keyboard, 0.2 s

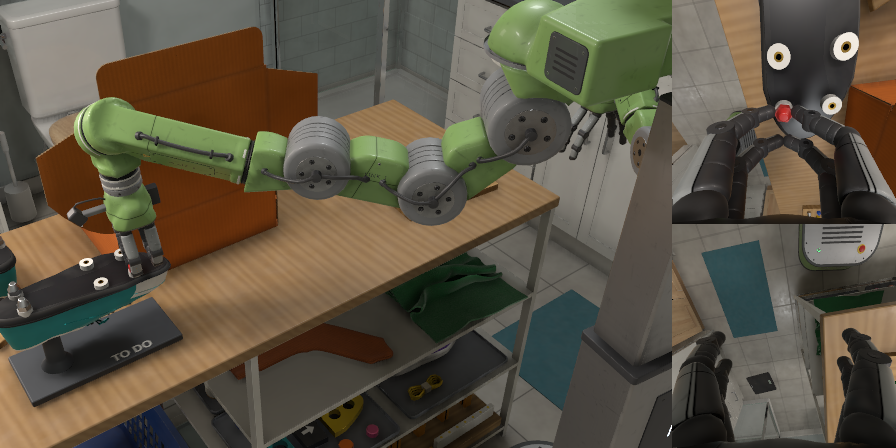R 591 869 1508, 0 100 0, -88 0 -47, 126, tips 18 -74 147, 18 74 147, -18 74 147, -18 -74 147. L -309 797 984, 6 100 3, -46 0 89, 16, tips 19 15 146, 18 -17 147, -18 -7 144, -18 7 144. Base. Camera 982, 1 59 81, 100 -1 0

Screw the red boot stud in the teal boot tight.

L> r5 z2 thumb 0 1 0 index 0 -1 0 middle 0 -3 0 ring 0 3 0
